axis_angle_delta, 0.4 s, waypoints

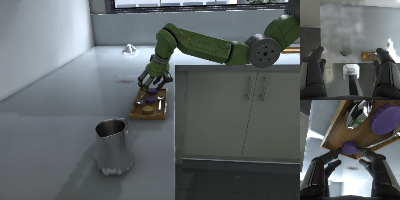R 554 -295 886, 32 -38 -87, 77 64 0, 33, tips 18 -26 147, 18 23 148, -18 32 147, -18 -32 147. L 646 109 1385, 33 -5 -94, -1 -100 5, 126, tips 18 74 147, 18 -74 147, -18 -74 147, -18 74 147. Camera 457 552 1221, 11 -90 -42, -99 -10 -3

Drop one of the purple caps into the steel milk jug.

right position: 0.5 3.8 5.1; rotation: 0.00 -0.05 1.00 1.5; gripper: 1.8; thumb: 0.0 1.2 -0.3; index: 0.0 -1.6 -0.5; middle: 0.0 0.0 0.0; ring: 0.0 0.0 0.0
